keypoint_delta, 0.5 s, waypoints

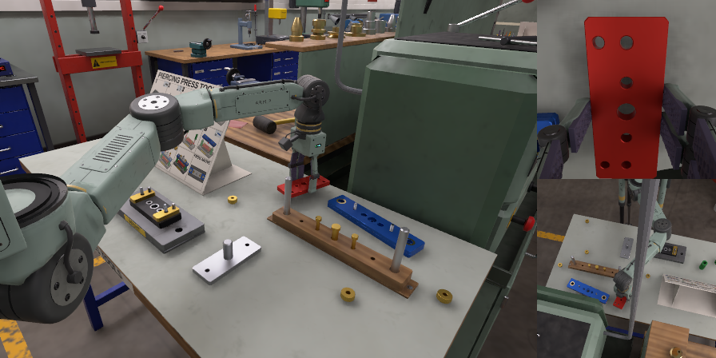R 107 437 810, 0 100 0, -55 0 84, 58. Base. Camera 485, 1 47 88, 100 -2 0

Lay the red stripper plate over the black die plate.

R404462469518501537480501465 B500500500
